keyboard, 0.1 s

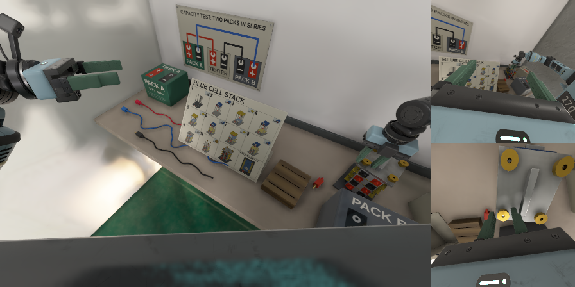R 502 488 346, 0 100 1, 84 1 -55, 34. L -208 180 352, 93 7 35, 36 -23 -90, 110. Base. Camera 635, 0 75 66, 100 0 0

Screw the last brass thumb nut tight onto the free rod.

R> x13
